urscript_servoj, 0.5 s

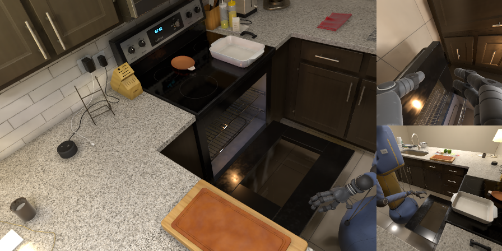R joints 20 17 -108 86 38 -28 33, 372 243 111, 54 61 -58, 38 44 82, 68, tips 0 -46 176, 15 44 178, -15 44 178. Torso joints 717. Camera 112 1193 1611, 58 -46 -67, -73 -67 -16
servoj([0.3506, 0.2990, -1.8810, 1.5072, 0.6566, -0.4900, 0.5774])
rq_move(141)
set_thumb([0.000, -0.046, 0.176])
set_index([0.015, 0.044, 0.178])
set_middle([-0.015, 0.044, 0.178])
set_torso([0.717])

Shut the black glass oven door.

servoj([0.2855, 0.2010, -1.9025, 1.1747, 0.6769, -0.2225, 0.6821])
set_thumb([0.000, -0.047, 0.177])
set_index([0.015, 0.045, 0.178])
set_middle([-0.015, 0.045, 0.178])
